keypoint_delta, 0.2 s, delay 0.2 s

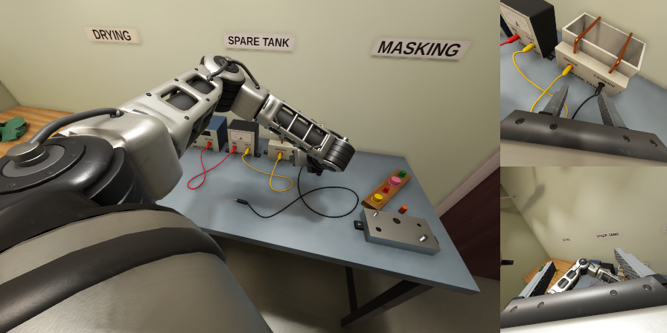R 128 -80 155, -41 7 91, 91 14 40, 110. L 170 399 487, -9 65 76, 99 0 12, 56. Base. Head 50 42. Camera 497, 0 67 74, 100 0 0

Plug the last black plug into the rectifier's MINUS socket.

R500499500 L475501472441500508453499465 B500500500 E500500
